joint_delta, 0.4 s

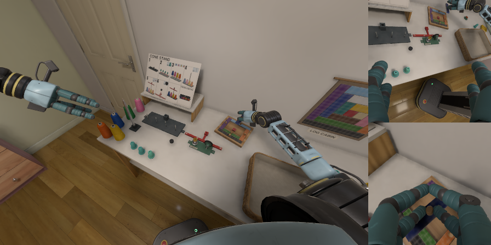R joints -8 53 10 92 43 -40 103, 549 -538 173, 77 -17 -62, -22 -98 0, 0, tips 19 -7 130, 19 6 130, -19 12 131, -19 -12 131. L joints 74 51 -49 84 -64 90 -108, 523 174 435, 2 -74 -68, -82 -40 41, 112, tips 19 66 131, 19 -66 131, -19 -66 131, -19 66 131. Torso joints 777. Base. Camera 130 -25 698, 65 -21 -73, -31 -95 0

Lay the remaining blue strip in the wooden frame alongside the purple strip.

R732412313222547613343500t500502499i500497499m500494498r500506498 L499501500501501500500500 B500500500
